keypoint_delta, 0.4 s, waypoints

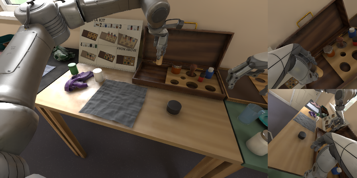R 379 267 304, 0 100 0, -87 0 49, 73, tips 11 6 134, 26 96 135, 7 96 135, -11 43 71. L 126 264 547, 1 100 0, -39 0 -92, 20, tips 15 -31 134, 26 -67 136, 7 -66 135, -11 -46 60. Base. Head 17 41. Camera 431, 0 66 75, 100 0 0

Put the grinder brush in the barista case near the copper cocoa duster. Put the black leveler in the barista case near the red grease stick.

R500500500504501498496501503t500499500i500501500m500501500r500500500 L643512503504501514499501484t500483495i498509497m500506497r500501501 B500500500
